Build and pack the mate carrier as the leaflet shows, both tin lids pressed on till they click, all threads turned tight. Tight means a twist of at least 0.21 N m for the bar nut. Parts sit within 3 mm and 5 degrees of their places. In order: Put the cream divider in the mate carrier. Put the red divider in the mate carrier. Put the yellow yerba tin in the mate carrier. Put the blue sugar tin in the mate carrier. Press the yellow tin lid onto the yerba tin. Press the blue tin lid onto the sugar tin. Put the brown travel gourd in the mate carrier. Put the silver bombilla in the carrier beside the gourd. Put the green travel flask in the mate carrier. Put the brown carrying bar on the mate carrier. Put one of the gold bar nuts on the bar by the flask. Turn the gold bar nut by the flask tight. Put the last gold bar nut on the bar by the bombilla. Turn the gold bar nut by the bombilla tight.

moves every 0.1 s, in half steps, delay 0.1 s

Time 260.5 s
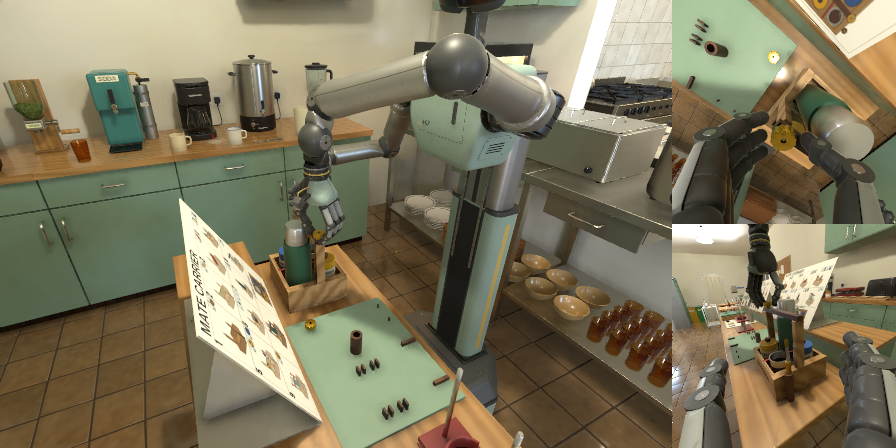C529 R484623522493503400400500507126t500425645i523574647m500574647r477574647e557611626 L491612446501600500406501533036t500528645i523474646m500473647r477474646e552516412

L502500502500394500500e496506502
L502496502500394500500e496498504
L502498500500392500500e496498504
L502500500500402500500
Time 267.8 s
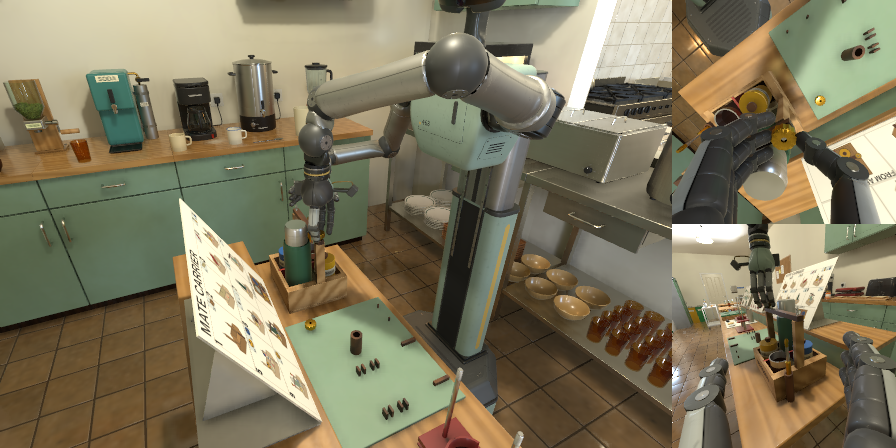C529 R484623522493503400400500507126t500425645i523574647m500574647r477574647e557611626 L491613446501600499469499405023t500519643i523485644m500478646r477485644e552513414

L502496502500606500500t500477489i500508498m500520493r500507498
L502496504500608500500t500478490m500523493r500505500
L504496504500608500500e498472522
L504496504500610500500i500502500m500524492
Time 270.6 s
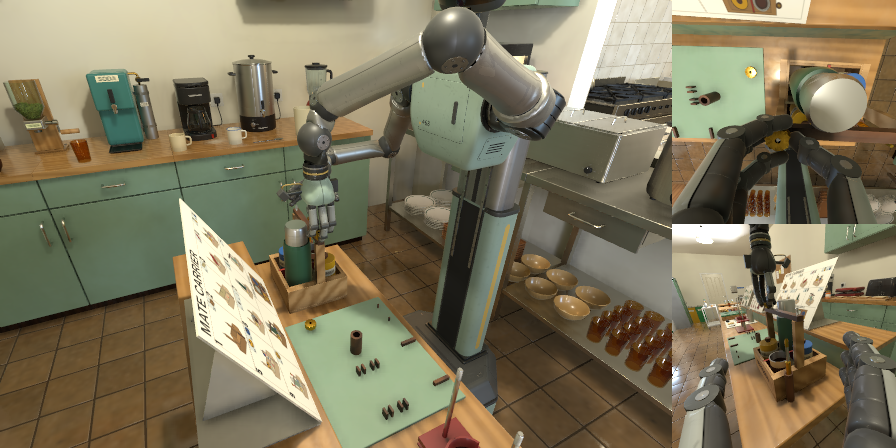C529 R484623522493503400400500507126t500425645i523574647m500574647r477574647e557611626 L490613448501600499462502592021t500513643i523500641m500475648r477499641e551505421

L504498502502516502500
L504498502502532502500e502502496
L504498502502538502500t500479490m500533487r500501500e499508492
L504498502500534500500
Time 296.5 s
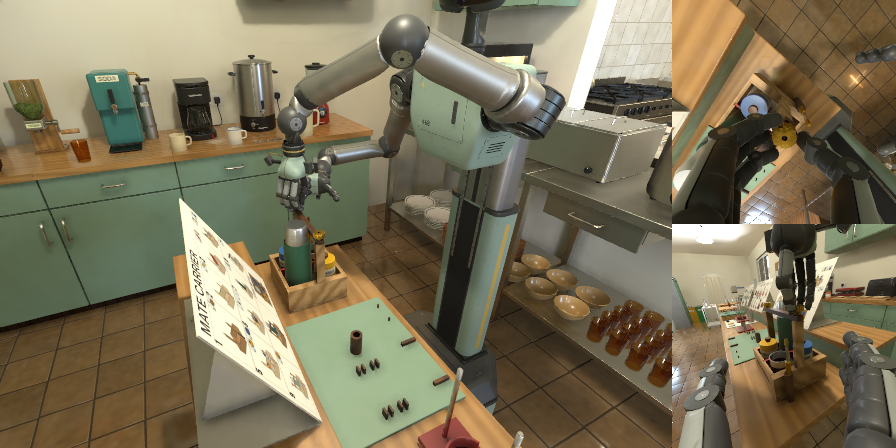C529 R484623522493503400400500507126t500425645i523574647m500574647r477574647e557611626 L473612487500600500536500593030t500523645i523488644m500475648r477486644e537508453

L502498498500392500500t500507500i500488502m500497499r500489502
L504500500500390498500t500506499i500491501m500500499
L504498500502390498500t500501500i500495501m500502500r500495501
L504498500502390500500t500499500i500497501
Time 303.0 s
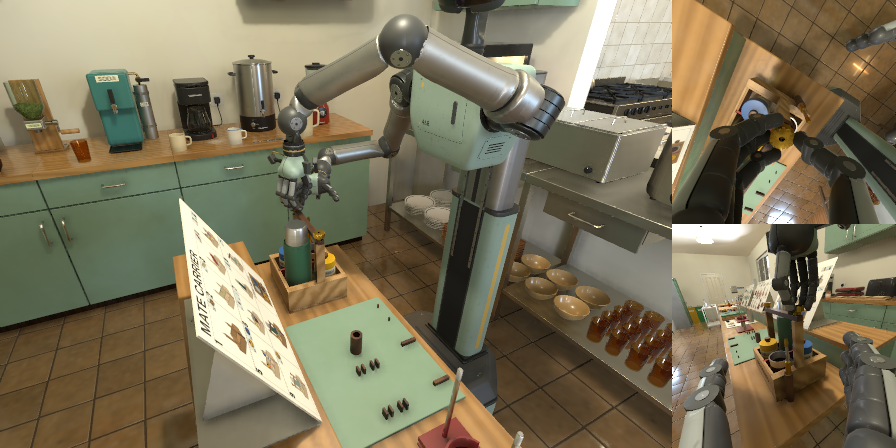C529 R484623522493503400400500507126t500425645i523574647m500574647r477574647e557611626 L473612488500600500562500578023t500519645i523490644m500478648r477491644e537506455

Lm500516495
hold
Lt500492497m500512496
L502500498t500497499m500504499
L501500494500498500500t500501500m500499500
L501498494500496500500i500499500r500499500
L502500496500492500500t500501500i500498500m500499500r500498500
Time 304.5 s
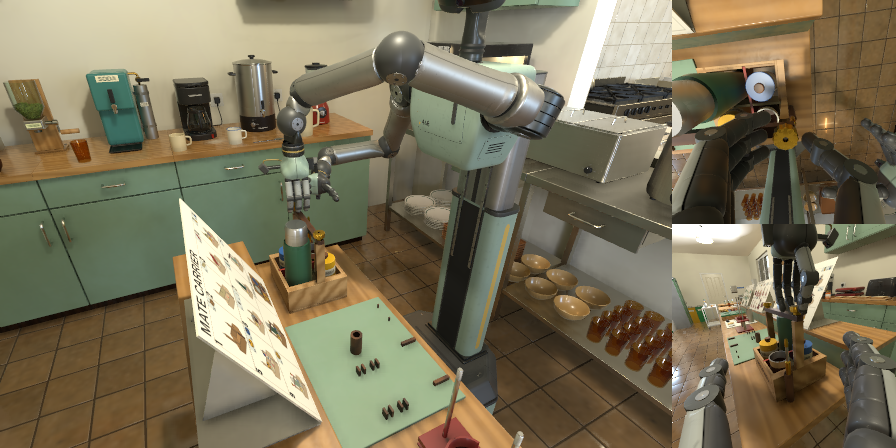C529 R484623522493503400400500507126t500425645i523574647m500574647r477574647e557611626 L473612487500600500465500593039t500530644i523476646m500473647r477476646e535514450

L504498500500390500500i500498500
L504498500500388500500t500499500i500499500e496514498
L504500500500390500500m500501500e499498506
L504498502500388500500e498502504
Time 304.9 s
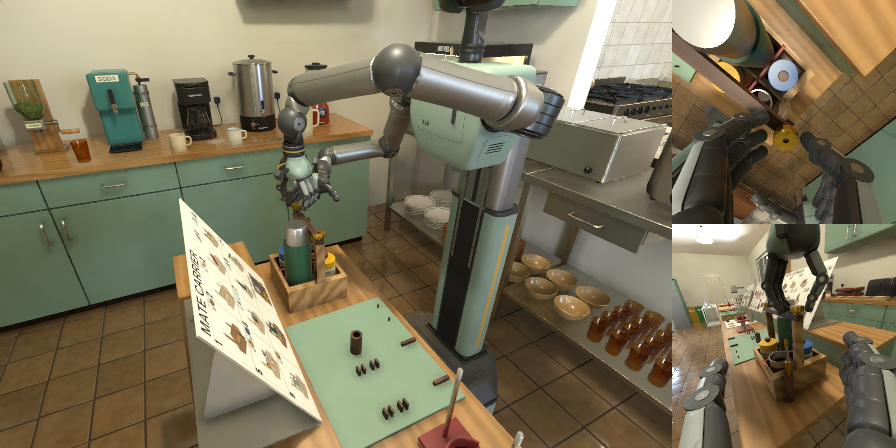C529 R484623522493503400400500507126t500425645i523574647m500574647r477574647e557611626 L473612487500600500404500528037t500528645i523474646m500473647r477474646e534518448

L504498502500388500500e496508504
L502498500502386500500e499500506
L502500500502388500500e499496508
L504498500500388500500e497504506
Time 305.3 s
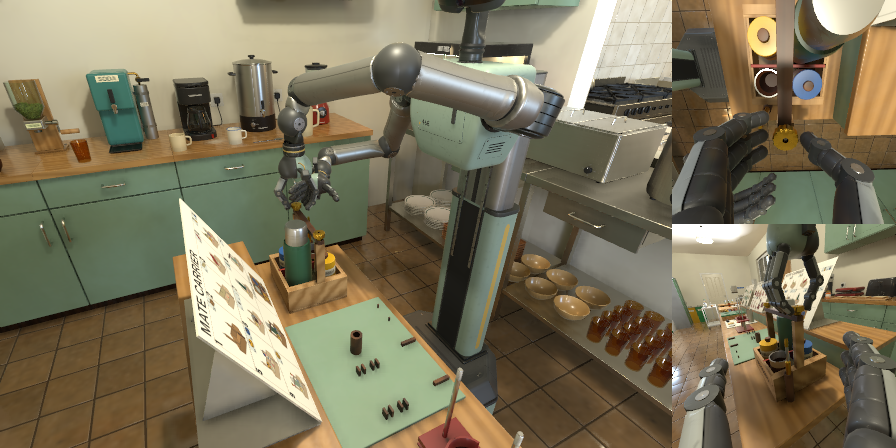C529 R484623522493503400400500507126t500425645i523574647m500574647r477574647e557611626 L473612488500600500415500447036t500528645i523474646m500474647r477474646e534518448

L502498498500390500500e497504506
L502498498502388500500e497502506
L502498500502388500500e498502504
L504498500500390500500e499500506
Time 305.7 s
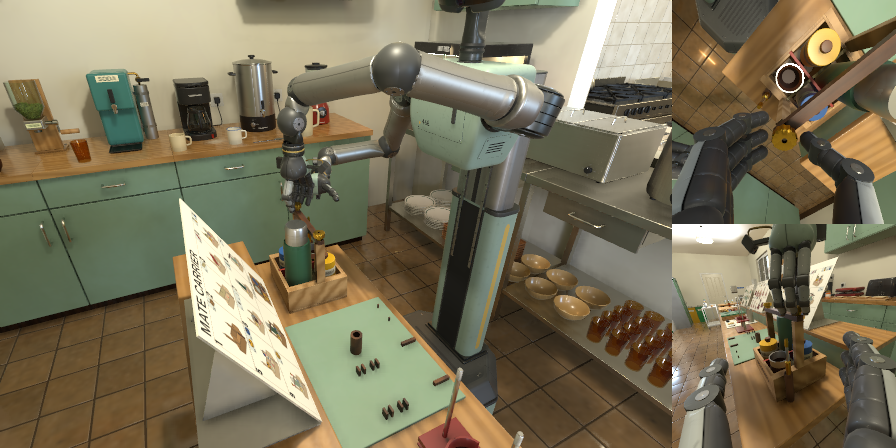C529 R484623522493503400400500507126t500425645i523574647m500574647r477574647e557611626 L473612488500600500482500402036t500528645i523474646m500474647r477474646e534519448

L504498500500388500500e499500506
L502498500500388500500e498504504
L502498498502386500500e496506504
L502498498502388500500e498500504
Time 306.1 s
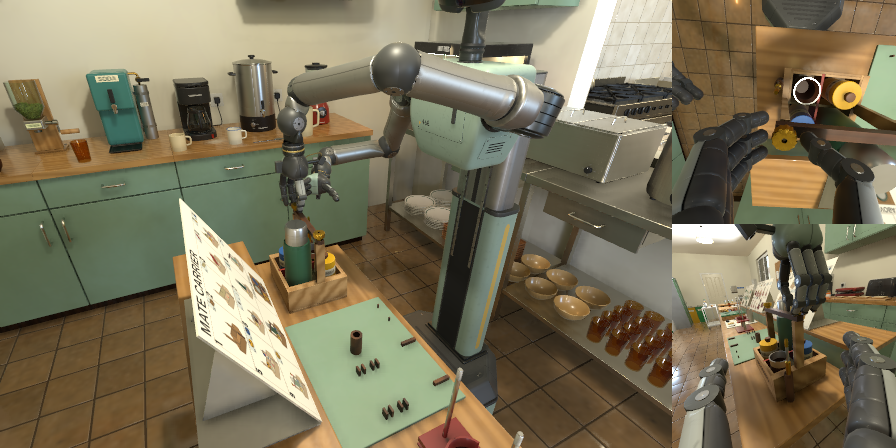C529 R484623522493503400400500507126t500425645i523574647m500574647r477574647e557611626 L473612488500600500561500421036t500528645i523474646m500474647r477474646e534519448

L504498498500390500500e498504502
L504498498500390500500e498506502
L504500498502388500500e498510498
L504498500502396500500e498506500
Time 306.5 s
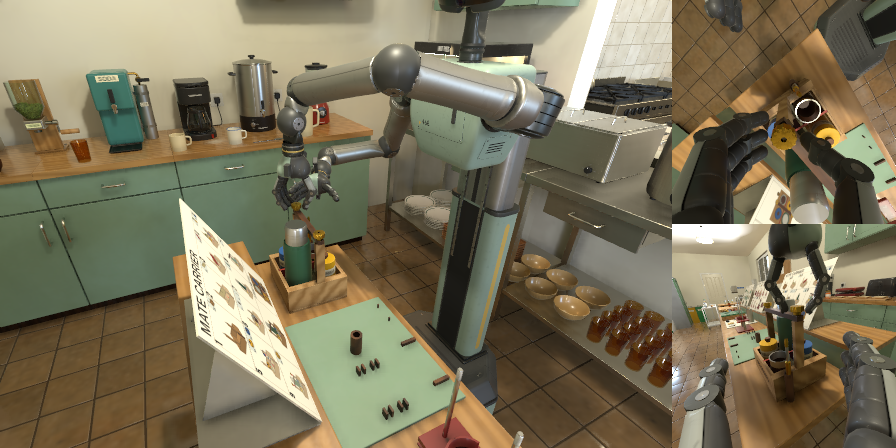C529 R484623522493503400400500507126t500425645i523574647m500574647r477574647e557611626 L473612487500600500600500491036t500528645i523474646m500474647r477474646e534519448

L504498500500432500500
hold
hold
L502498498500500500500
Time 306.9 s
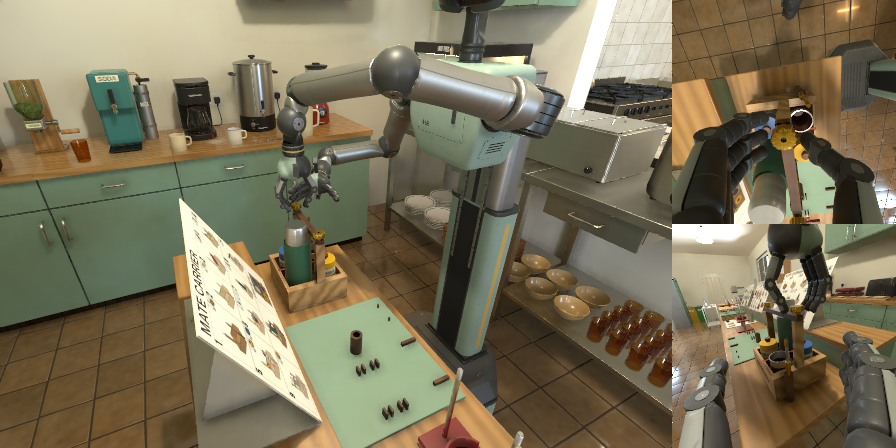C529 R484623522493503400400500507126t500425645i523574647m500574647r477574647e557611626 L473612487500600500598500520036t500528645i523474646m500474647r477474646e533520448

hold
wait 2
Lt500496500i500503500m500503500r500503500
L502498498500502500500t500493500i500507500m500507500r500506500
L502498498500508500500t500493500i500510500m500510500r500509500
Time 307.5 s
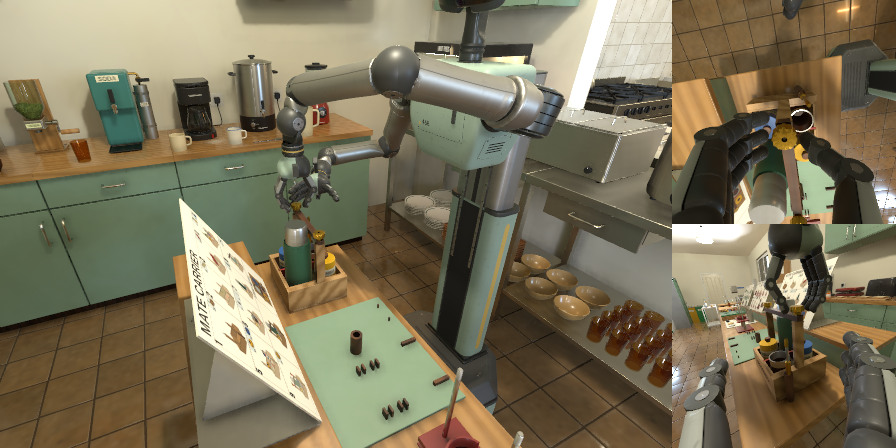C529 R484623522493503400400500507126t500425645i523574647m500574647r477574647e557611626 L473612487500600500598500520030t500525645i523477646m500477647r477477646e533520448

L504498498502514502500t500495500i500505500m500505500r500504500
L504498500500530502500t500500499i500505500m500505500r500504500
L504498500500550500500t500494498i500502499m500504499r500501500
L506498499500578500500t500483494i500507498m500509497r500507498e504478514
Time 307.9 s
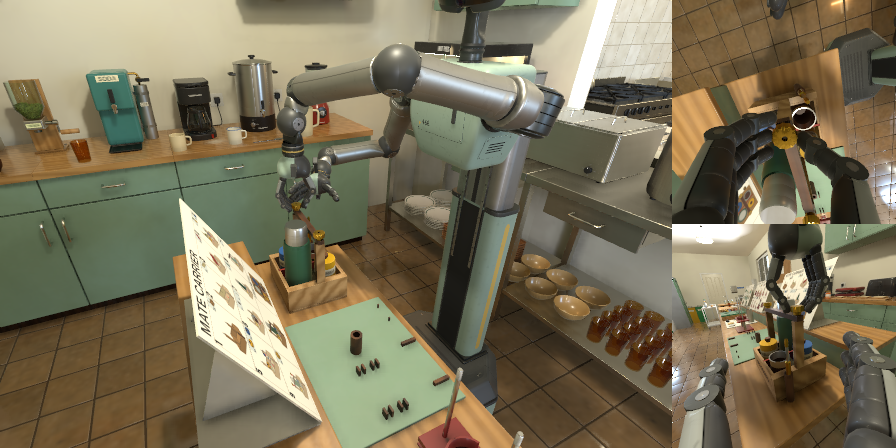C529 R484623522493503400400500507126t500425645i523574647m500574647r477574647e557611626 L473612487500600500600500498025t500523645i523484646m500480647r477482646e534519448

L508498499500598500500t500473488i500511495m500515494r500511495
L506498497500608502500t500473488i500511496m500517494r500511496
L504498498500608502500t500477490m500521493e506472517
L500496500500610500500t500482492i500503500
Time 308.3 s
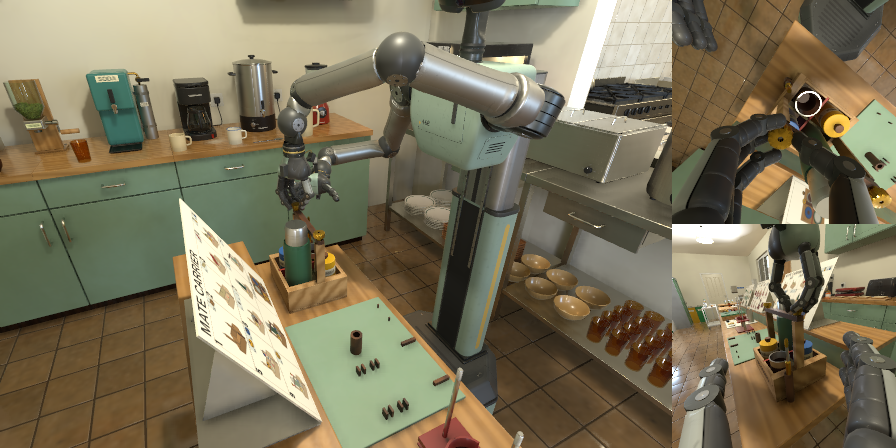C529 R484623522493503400400500507126t500425645i523574647m500574647r477574647e557611626 L473612486499600500571501429022t500516644i523495642m500477648r477493642e536512450

L500498502500612500500t500485494i500499501m500519495r500499501
L502498502500608500500t500488495i500497502m500517495r500497502e501496510
L502496502498610502500t500490496m500516496r500496502e499502506
L502498502498610500500t500491496i500496501m500515495r500496501e499502508
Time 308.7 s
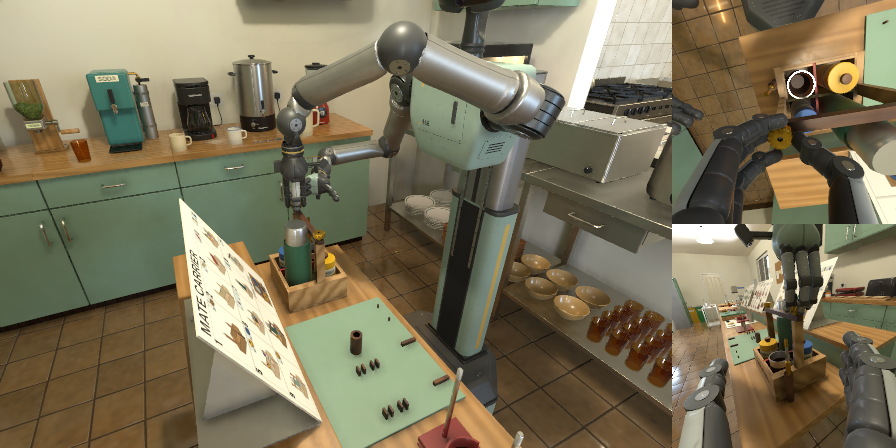C529 R483623522493503400400500507126t500425645i523574647m500574647r477574647e557611626 L473612486500600501496501400022t500517644i523493644m500477648r477492644e536509452

L504498502500610500500t500493497m500514496r500497501e497502508
L504498502500612500500t500493498i500497501r500497501e496506504
L504498500498610502500t500492497m500516495r500499501e496506504
L504498500498610502500t500490496i500500501m500516495e496506504
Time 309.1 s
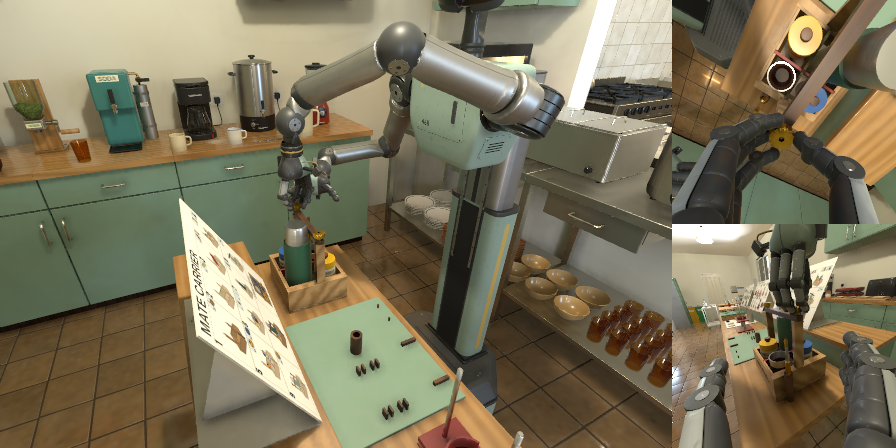C529 R484623522493503400400500507126t500425645i523574647m500574647r477574647e557611626 L472612487500600501424500435023t500519645i523490645m500478647r477488645e536510453

L504498498498608500500t500489496i500501500m500516495r500501500e499504506
L504498498500610500500e499502506
L504498498500610502500e498502504
L504498498500608502500e498504500
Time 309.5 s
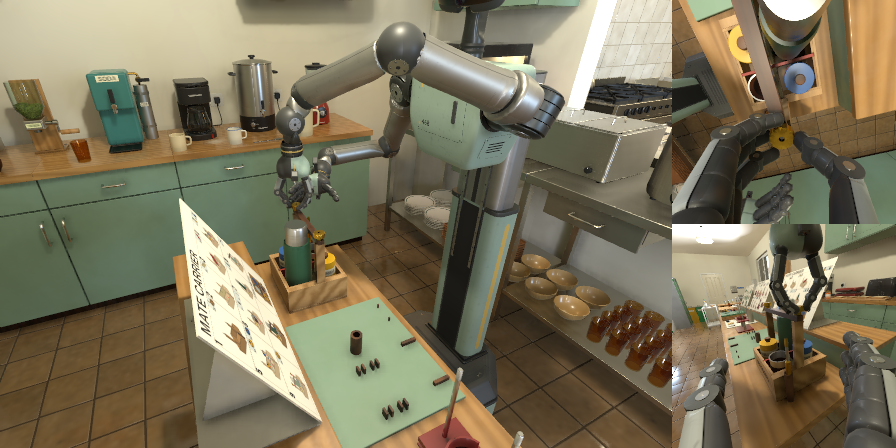C529 R484623522493503400400500507126t500425645i523574647m500574647r477574647e557611626 L472612488500600501401500511023t500519645i523491645m500478647r477489645e536510453

L504498498498610502500t500490497e498504502
L504498498498610502500e498502504
L504498498500610502500t500491497e498502502
L504498496500610502500i500499500m500515496e498502502
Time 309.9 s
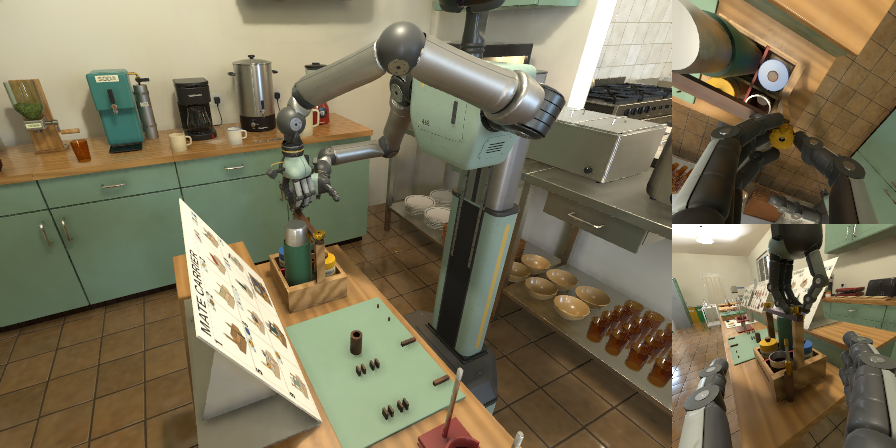C529 R484623522493503400400500507126t500425645i523574647m500574647r477574647e557611626 L473612488500600500440500580023t500519645i523491645m500478647r477489645e536510453

L504498496500610502500m500514496r500499500e498502502
L504498498500608502500t500491497e498502502
L504498498500610502500e501496506
L504498498500610502500
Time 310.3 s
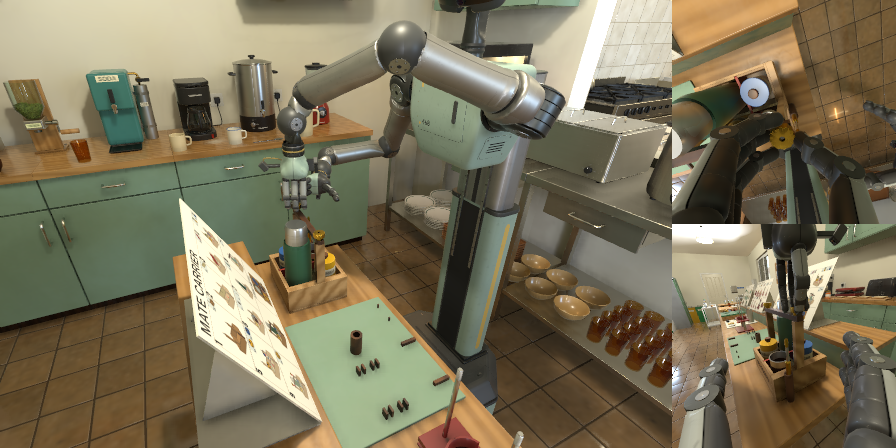C529 R484623522493503400400500507126t500425645i523574647m500574647r477574647e557611626 L473612488500600501517499599023t500519645i523490645m500479647r477488645e536509453

L504498498500602502500
L504498498500564500500
L502498498500524500500
L502498500
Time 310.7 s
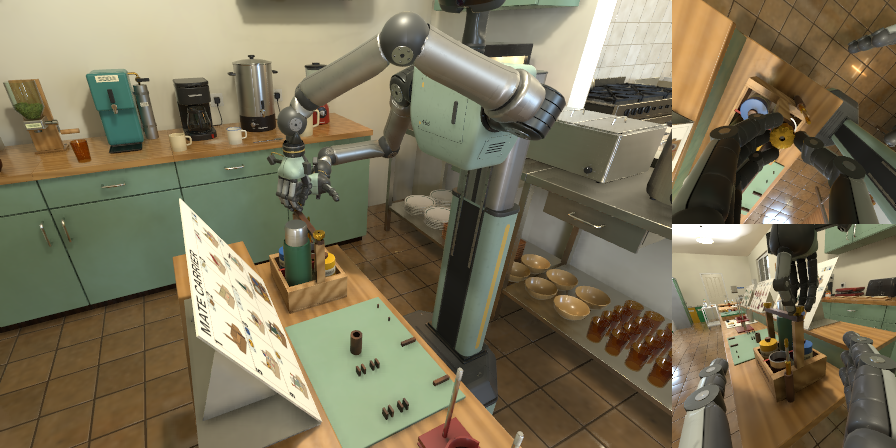C529 R484623522493503400400500507126t500425645i523574647m500574647r477574647e557611626 L473612487500600500561500579023t500519645i523490645m500479647r477488645e538506456

hold
hold
L502498498t500495498m500507498
L500498496500498500500t500499500m500501500
L500498496500496500500t500501500i500499500m500499500r500499500
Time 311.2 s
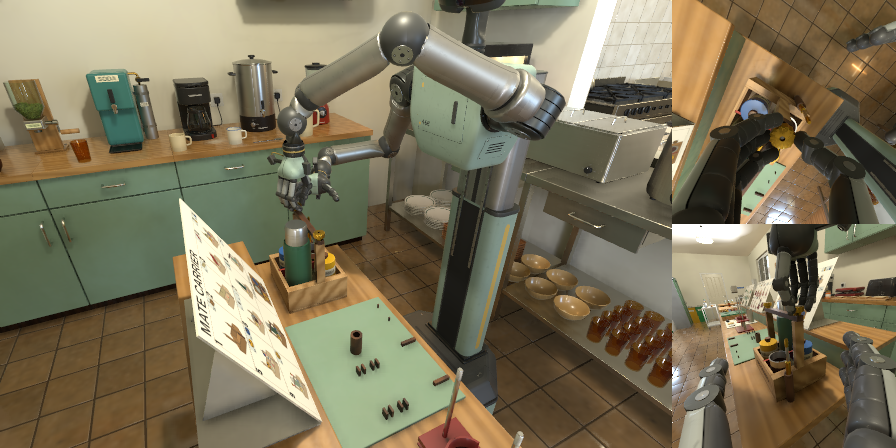C529 R484623522493503400400500507126t500425645i523574647m500574647r477574647e557611626 L473612487500600500562500579023t500520645i523490645m500479647r477488645e538505456

L500498496500492500500
L502500496500480500500t500500499i500498500m500498500r500498500
L502500498500464500500t500500499i500498500r500498500
L502498498500432500500t500504499i500494500m500495499r500494500
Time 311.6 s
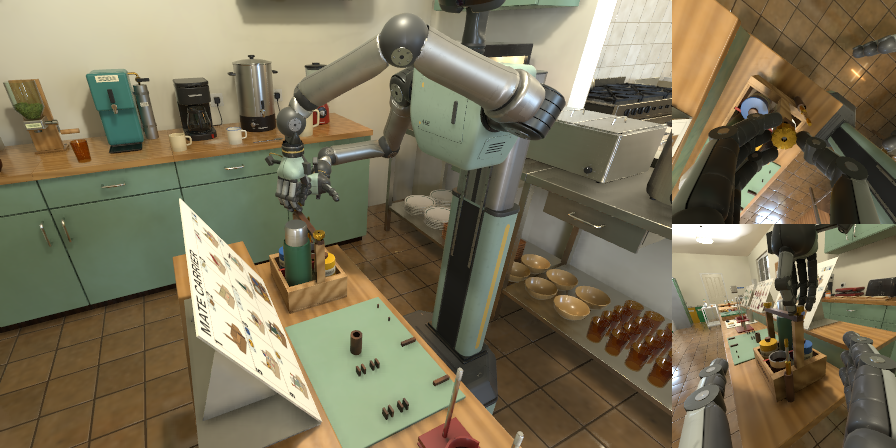C529 R484623522493503400400500507126t500425645i523574647m500574647r477574647e557611626 L473612487500600500548499587028t500523645i523488645m500477648r477487645e537507455

L504498498500404500500t500507499i500488501m500494499r500490501
L504498500500392500500t500507499i500488501m500496499r500490501
L504500500500388500500m500499500
L504500500500386500500t500501500i500495501m500502500r500496501
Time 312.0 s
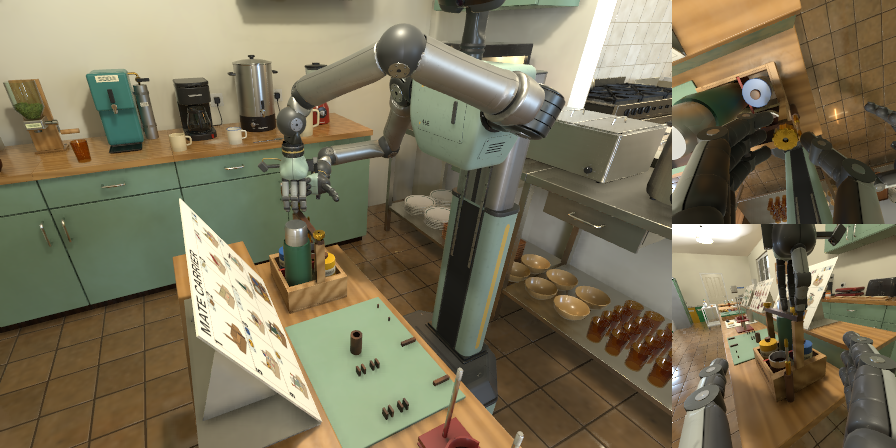C529 R484623522493503400400500507126t500425645i523574647m500574647r477574647e557611626 L473612487500600501485499599039t500529645i523477646m500472647r477477646e536511452

L506498499500388498500t500498500
L504498500500390498500r500498501
L504498502500390500500
L504498502500390500500e496516496
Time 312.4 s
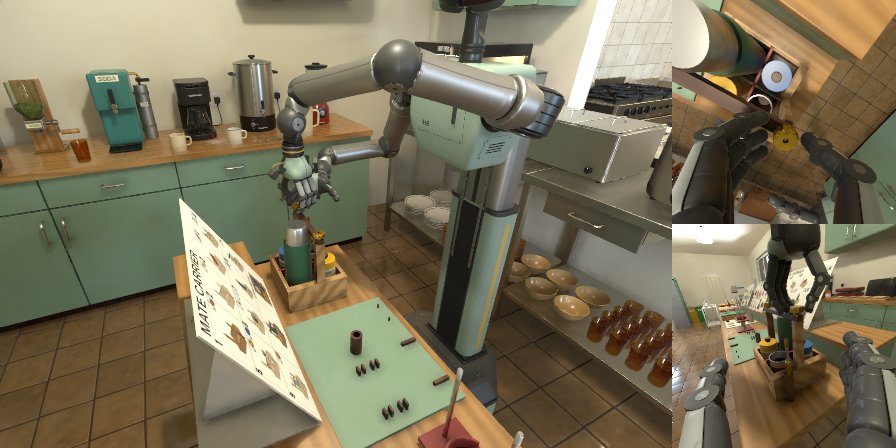C529 R484623522493503400400500507126t500425645i523574647m500574647r477574647e557611626 L473612487500600500412500547036t500528644i523474646m500474647r477474647e534519448

L504498500500388500500e498500504
L504500500500388500500e499496508
L504500500500390500500e498504504
L502498500502386500500e498504504
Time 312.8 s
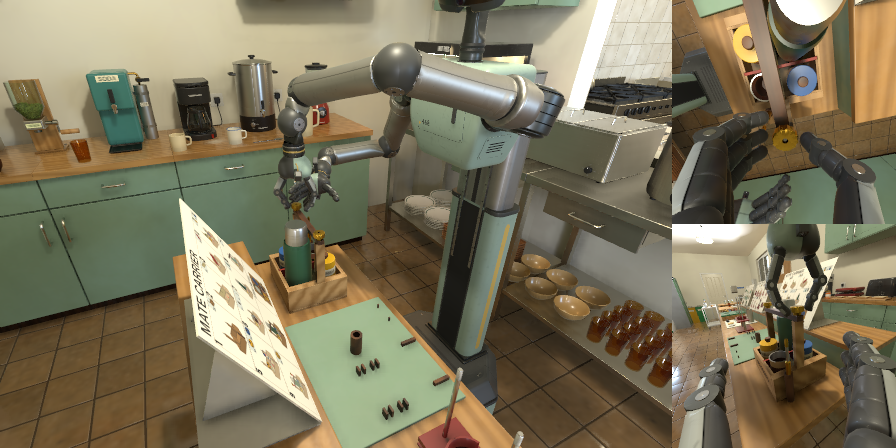C529 R484623522493503400400500507126t500425645i523574647m500574647r477574647e557611626 L473612487500600500406500466036t500528644i523474646m500474647r477474647e534519448

L502498500502390500500e499500506
L504498500500390498500e499502506
L504498500500388498500e497502508
L502498500500386500500e498504504
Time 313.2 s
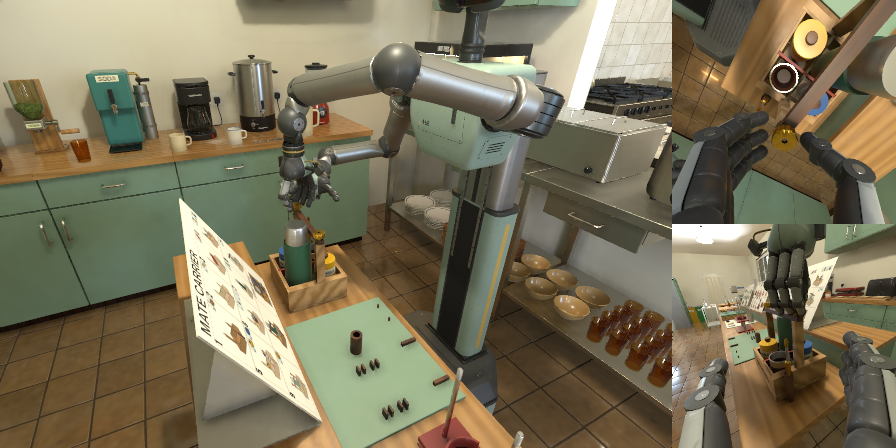C529 R484623522493503400400500507126t500425645i523574647m500574647r477574647e557611626 L473612487500600500462500407036t500528644i523474646m500474647r477474647e534519448

L502498500500388500500e498504504
L502498498502386500500e498502502
L502498498502390500500e498498504
L504498498500388500500e498504504
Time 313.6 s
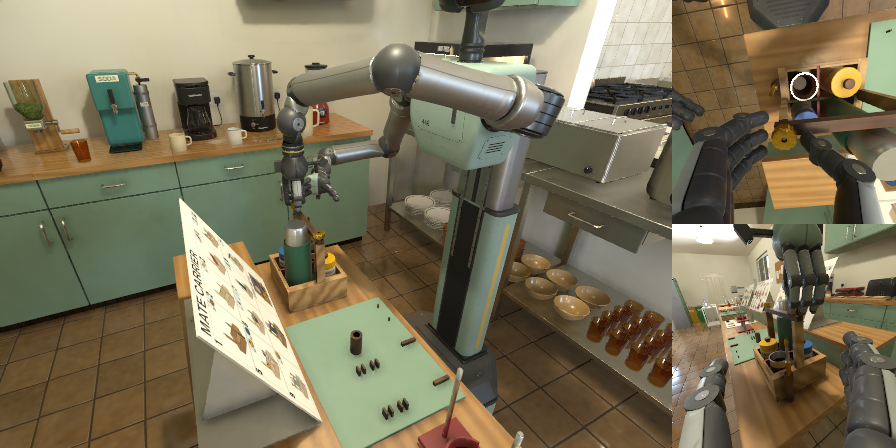C529 R484623522493503400400500507126t500425645i523574647m500574647r477574647e557611626 L473612487500600500543500410036t500528644i523474646m500474647r477474647e534519448

L504498500500388500500e498504504
L502498500502388500500e498502504
L502498498502388500500e498500504
L504500498500390500500e498504502
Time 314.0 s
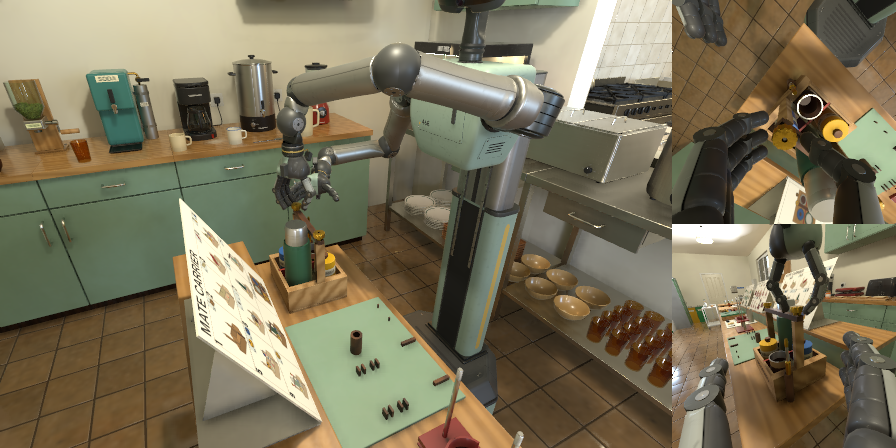C529 R484623522493503400400500507126t500425645i523574647m500574647r477574647e557611626 L473612487500600501596500471036t500528644i523474646m500474647r477474647e534519448

L504498498500396500500
L504498498500432500500
hold
hold
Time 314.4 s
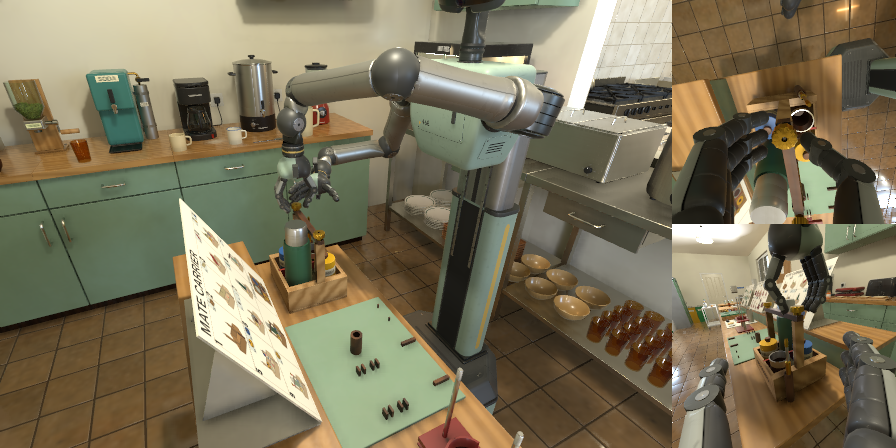C529 R484623522493503400400500507126t500425645i523574647m500574647r477574647e557611626 L473612487500600500598500521036t500528644i523474646m500474647r477474647e533521447

L504498500500500500500
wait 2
L502498500500502500500i500501500m500502500r500502500
L502498500502504500500t500496500i500505500m500505500r500506500
L504498502500506500500t500492500i500508500m500508500r500509500
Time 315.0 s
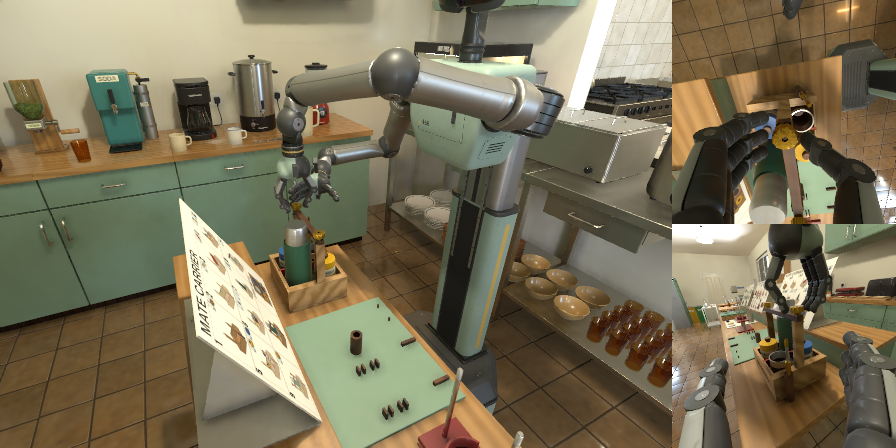C529 R484623522493503400400500507126t500425645i523574647m500574647r477574647e557611626 L473612487500600500598500519033t500527644i523475646m500476647r477476647e533521447

L504498500500512500500t500490501m500505500r500506500
L504498500500530500500t500496501i500505500m500505500r500506500
L506498499500550500500t500501500i500501500m500501500r500501500
L506500499500578502500t500490496i500504499m500507498r500505498e505478508
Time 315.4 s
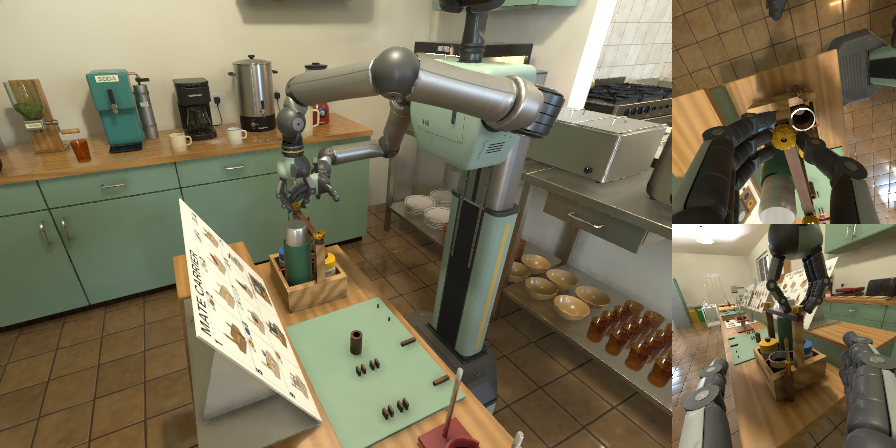C529 R484623522493503400400500507126t500425645i523574647m500574647r477574647e557611626 L473612487500600500600500497025t500522646i523482646m500479647r477483647e533520448

L506500497500598502500t500479491i500509497m500513496r500510496
L506498497500608500500t500475488i500512495m500516494r500512495
L504498498500612500500t500479490i500508497r500508497e506472519
L502498500500610502500t500481492i500505499m500520494r500505499
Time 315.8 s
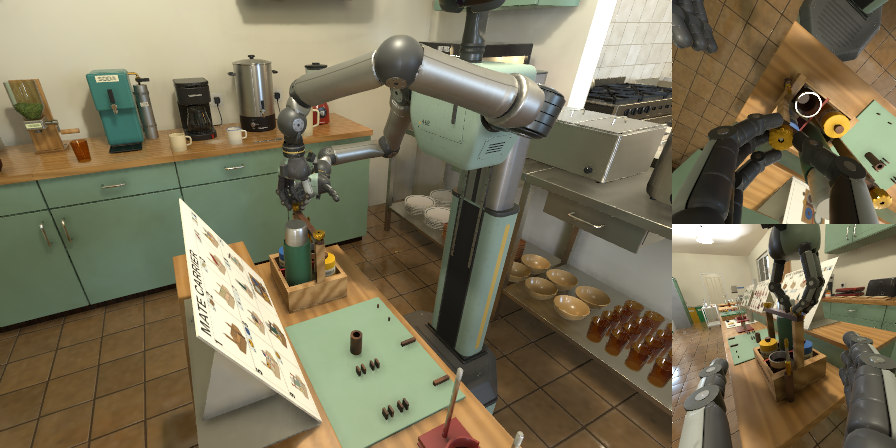C529 R484623522493503400400500507126t500425645i523574647m500574647r477574647e557611626 L474613487500600500570500428022t500517643i523492642m500477647r477494642e535513450

L500496500500610502500t500483493i500501500r500501500
L502496502500612500500t500484494m500520494
L502496502500610500500t500486495i500499501r500499501e499498512
L502498502500610500500t500487495i500498501m500517495r500498501e497506506
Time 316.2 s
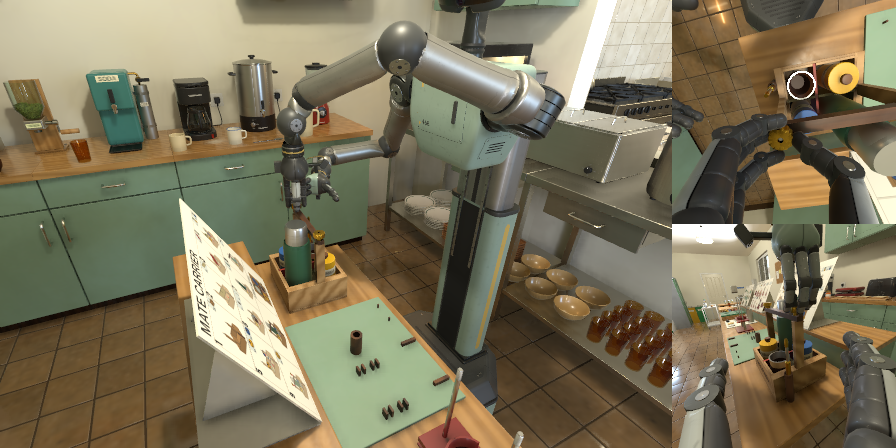C529 R484623522493503400400500507126t500425645i523574647m500574647r477574647e557611626 L473612487500600501496501400022t500518644i523494643m500477647r477495643e536509453

L502498502500612500500t500488495i500497501m500516495r500497501e496508504
L502498502500612502500t500489496i500497501m500514496r500497501e497504506
L504498504500610502500t500490496m500515496e497506506
L504498504498612502500i500498501e497504506
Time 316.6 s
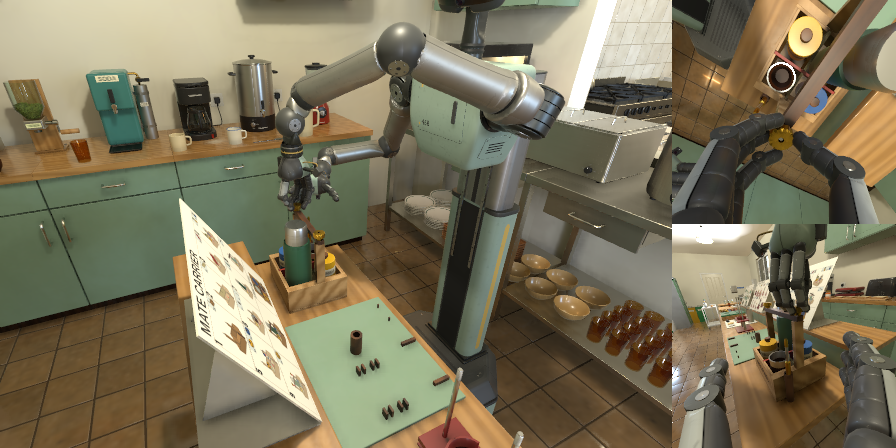C529 R484623522493503400400500507126t500425645i523574647m500574647r477574647e557611626 L472612487500600501431501428023t500518644i523491644m500477647r477492644e536510453

L504498502498610502500e497504506
L504498502500608500500m500514496e499502506
L504498502500610500500e498506504
L504498502500610502500e498504502
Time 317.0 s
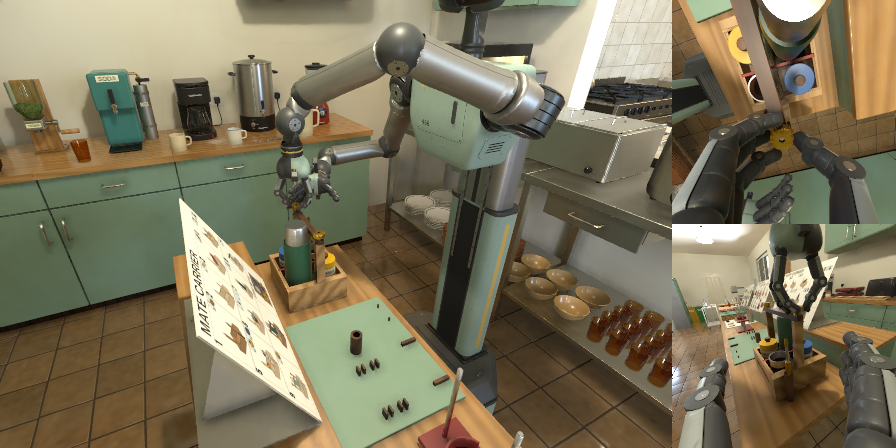C529 R484623522493503400400500507126t500425645i523574647m500574647r477574647e557611626 L472612487501600500401501512023t500519645i523490645m500478647r477492644e536510454

L506498501500610502500e500498504
L506498501500610502500e498500504
L506498501500600502500e496508500
L506498499500564500500
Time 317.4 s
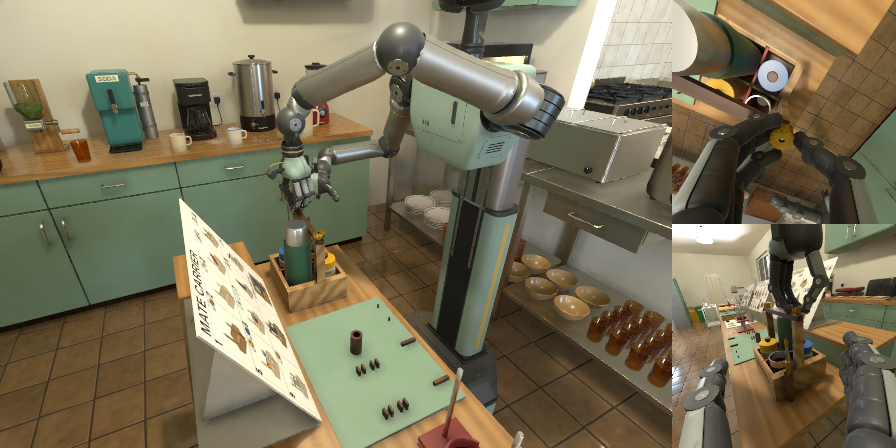C529 R484623522493503400400500507126t500425645i523574647m500574647r477574647e557611626 L473612488500600500439500579023t500519645i523490645m500478648r477492644e536510453

L504498500500524500500
hold
hold
L502498502t500486495i500502499m500516495r500501500
L501498506500504500500t500477489i500506497m500521492r500506498
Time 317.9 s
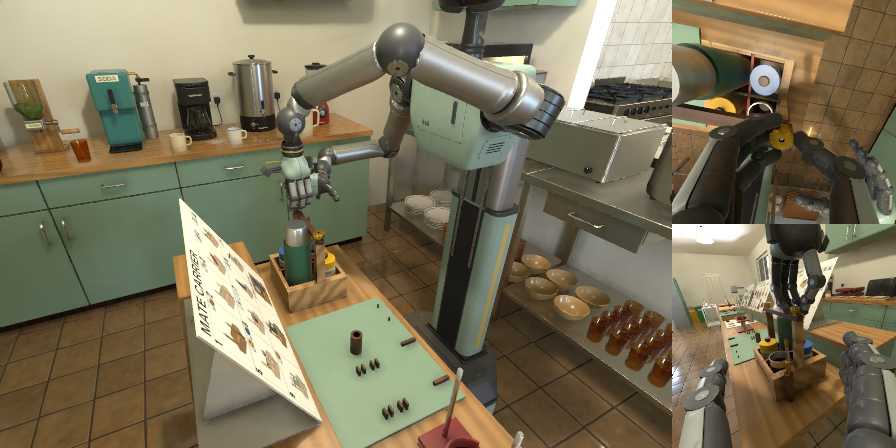C529 R484623522493503400400500507126t500425645i523574647m500574647r477574647e557611626 L473612488500600500447500585023t500519645i523490645m500478648r477492644e536510454

L501498506500506502500t500474487i500508497m500524491r500508497
L501498506502510502500t500475487i500508497m500527490r500507497
L502498504502524500500t500477488m500530489r500505498
L504496502500534500500t500478489e498504502
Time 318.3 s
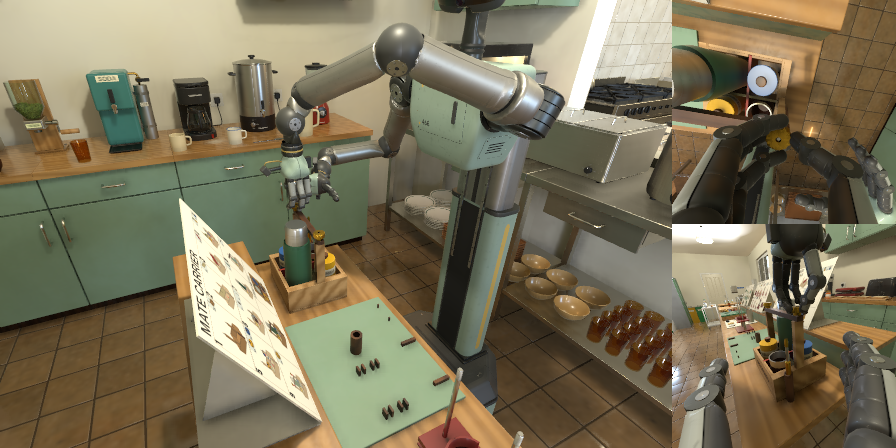C529 R484623522493503400400500507126t500425645i523574647m500574647r477574647e557611626 L472613489501600500452500588022t500514643i523498641m500474648r477499641e536510456

L504496502500526502500i500501500m500532489
hold
hold
Lt500484492m500522493
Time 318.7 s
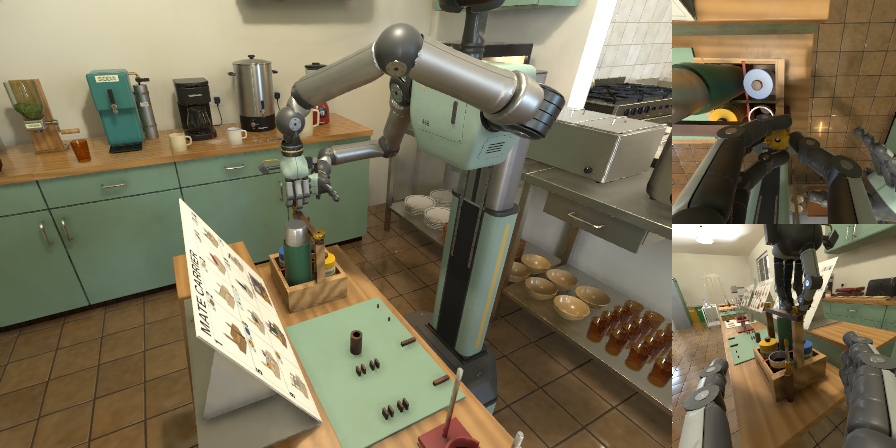C529 R484623522493503400400500507126t500425645i523574647m500574647r477574647e557611626 L472613489500600499465501594023t500514643i523499641m500474648r477501640e535510455

Lt500494498m500509498
Lt500501500m500501500
L504498500i500499500m500501500r500499500
Lt500501500i500498500m500501500r500498500
Lt500501500m500500499
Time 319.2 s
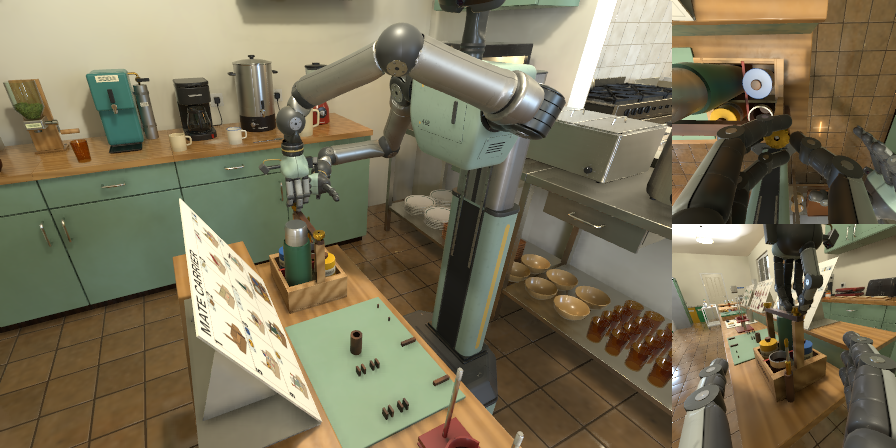C529 R484623522493503400400500507126t500425645i523574647m500574647r477574647e557611626 L472612489500600500465500594027t500516644i523499641m500471648r477500640e536510455

Lt500503500i500495501m500498500r500496501
Lt500509500i500486503m500496499r500488503
Lt500511501i500476505m500494499r500480505
Li500478504m500497499r500481504
Li500488503m500501499r500486503
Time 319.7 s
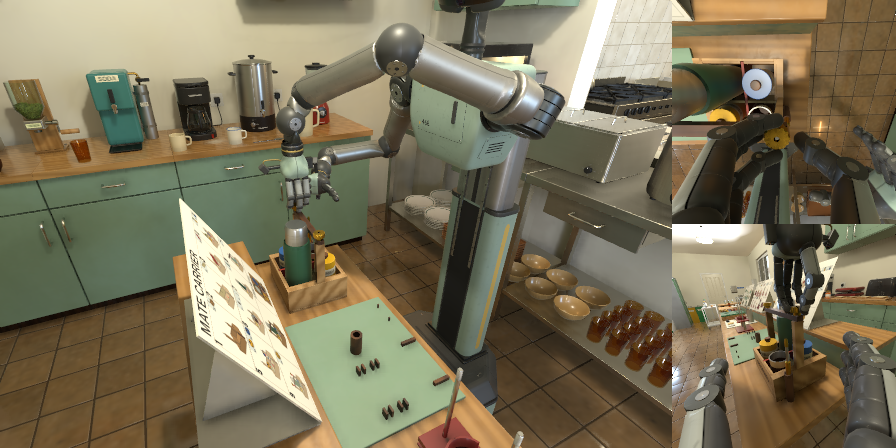C529 R484623522493503400400500507126t500425645i523574647m500574647r477574647e557611626 L472612489500600500465500594040t500524644i523481645m500466647r477486644e536510455

Lm500503499
Lm500504500r500496501
Lm500504500
Lm500504500r500498500
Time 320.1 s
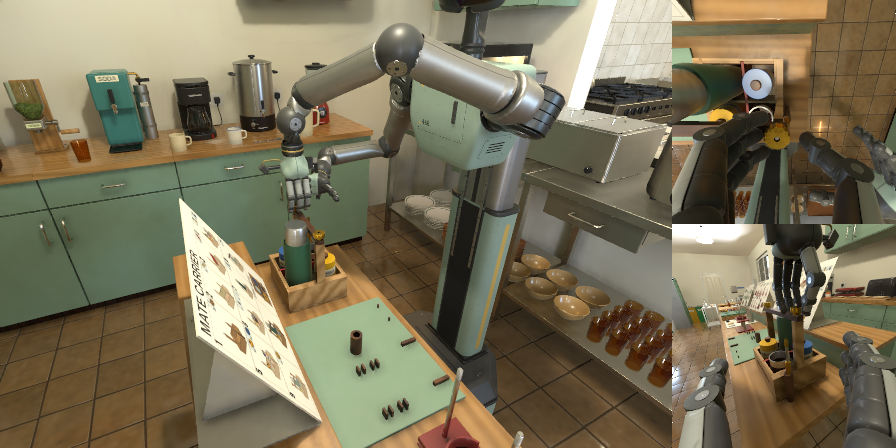C529 R484623522493503400400500507126t500425645i523574647m500574647r477574647e557611626 L472612489500600500465500594040t500527645i523474647m500469647r477476646e536510455

Lm500503500
Lm500503500
L502494500t500503500i500498500m500501500r500498500
L502478500t500506500i500495500m500497500r500494500
L506458499t500509500i500491500m500492499r500491500
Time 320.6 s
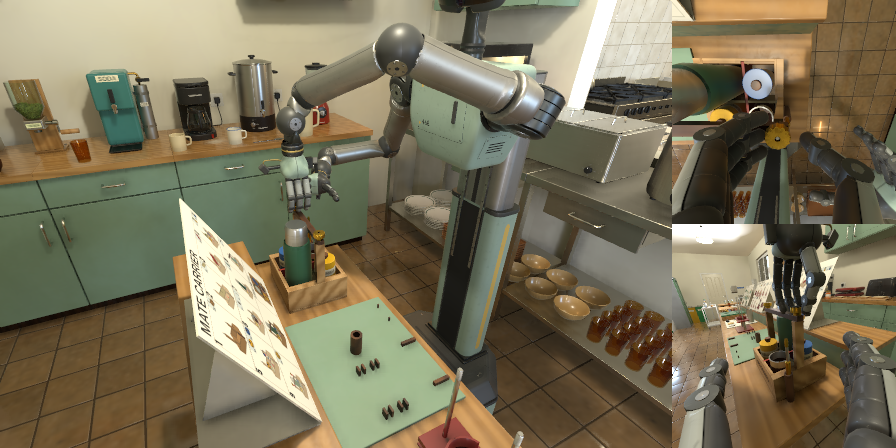C529 R484623522493503400400500507126t500425645i523574647m500574647r477574647e557611626 L472612489500600500465500594040t500528645i523473647m500471647r477473646e536509455

L522438500t500511500i500490500m500488499r500489500
L542426499t500512500i500489500m500488500r500489500
L568438500t500512500i500489500m500489500r500489500
L587456500t500509500i500492500m500494500r500492500
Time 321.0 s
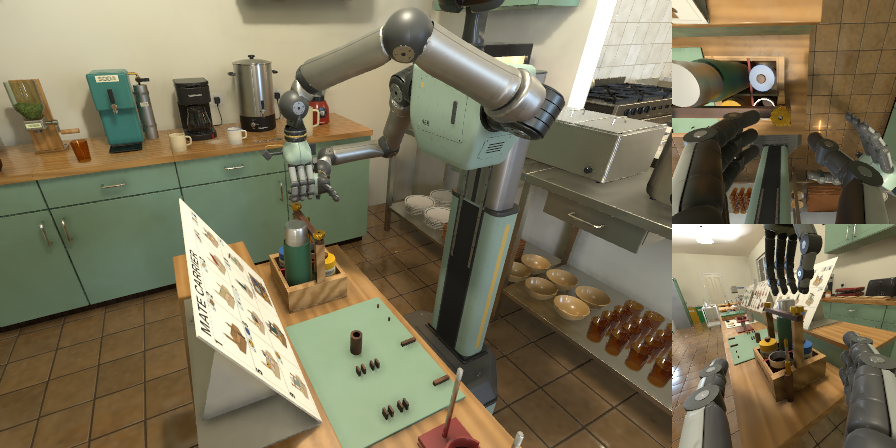C529 R484623522493503400400500507126t500425645i523574647m500574647r477574647e557611626 L478599490500600500465500594064t500540645i523461647m500459647r477461647e542499449

L572474500
L550484500
L524492501
L508498499
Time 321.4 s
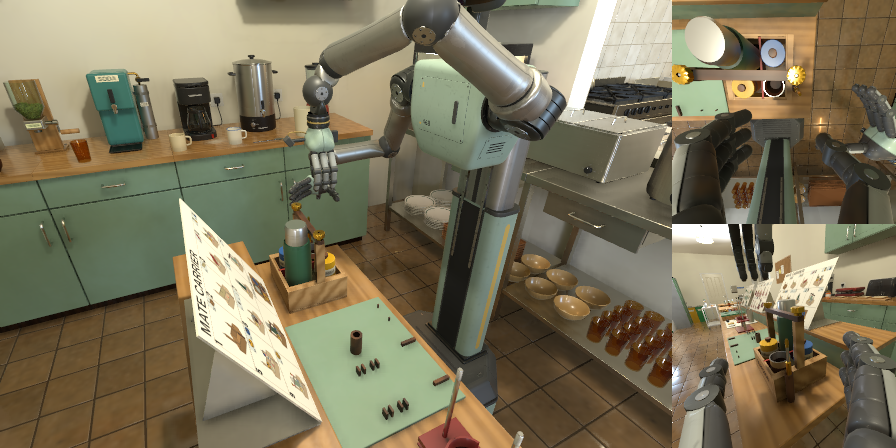C529 R484623522493503400400500507126t500425645i523574647m500574647r477574647e557611626 L491594490499600500465500594074t500546645i523455647m500454646r477455647e547495443

hold
hold
hold
L504498500
